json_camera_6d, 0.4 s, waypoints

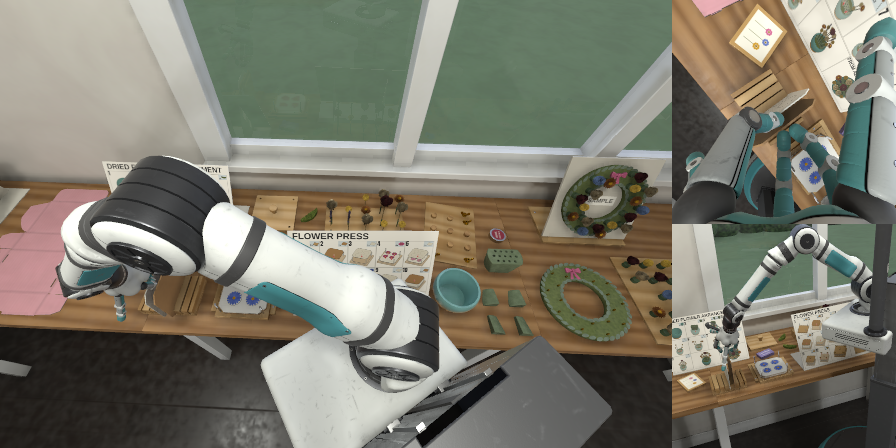R -522 135 798, -19 15 97, 98 3 19, 12, tips 0 -14 146, 110 -36 132, 8 12 147, -8 11 146, -112 -36 130. Base. Camera 942, 0 -58 -82
{"arm": {"position": [-0.522, 0.135, 0.798], "rotation": [0.002, -0.988, 0.152, 0.981, 0.032, 0.191], "gripper": 0.012, "thumb": [0.000, -0.014, 0.146], "index": [0.110, -0.036, 0.132], "middle": [0.008, 0.012, 0.147], "ring": [-0.008, 0.011, 0.146], "little": [-0.112, -0.036, 0.130]}, "base": [0.000, 0.000, 0.000]}

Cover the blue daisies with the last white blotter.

{"arm": {"position": [-0.532, 0.134, 0.822], "rotation": [0.029, -0.965, 0.262, 1.000, 0.028, -0.008], "gripper": 0.012, "thumb": [0.000, -0.014, 0.146], "index": [0.114, -0.037, 0.128], "middle": [0.008, 0.012, 0.147], "ring": [-0.009, 0.011, 0.146], "little": [-0.114, -0.037, 0.129]}, "base": [0.000, 0.000, 0.000]}
